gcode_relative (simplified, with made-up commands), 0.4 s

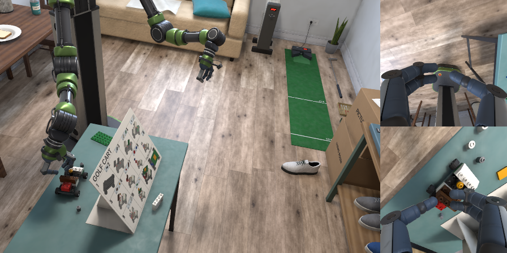R 508 -660 94, 5 7 -100, 20 98 8, 20, tips 0 -19 130, 12 18 130, -12 18 131. L 655 150 207, 0 0 -100, 5 -100 0, 20, tips 0 19 129, 12 -18 131, -12 -18 131. Base. Camera 1359 -1168 1142, -38 67 -64, 82 56 10

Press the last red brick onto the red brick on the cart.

T1 G91 G1 X-4.7 Y3.9 Z6.6 A-0.5 B-14.9 C-36.6 S20.5
T2 G91 G1 X0.0 Y0.0 Z0.0 A0.0 B0.0 C0.0 S20.5
